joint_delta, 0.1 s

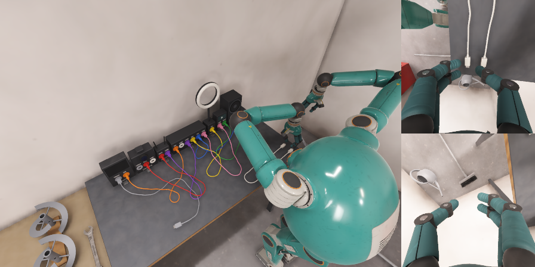R joints 99 113 -80 129 96 -75 -27, 381 -403 144, 13 -5 -99, 41 91 0, 34, tips 0 -26 146, 12 25 147, -12 25 146. L joints 118 16 -80 101 96 -76 -68, 297 -161 103, -6 -11 -99, 100 4 -6, 25, tips 0 22 146, 12 -21 147, -12 -20 147. Torso joints 428. Base. Camera -90 636 994, 60 -36 -72, -56 -83 -6

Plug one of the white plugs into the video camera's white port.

R500499500499500499501499t500500500i500500500m500499500 L499501500500500500499501t500500500i500500500m500499500 B498487500
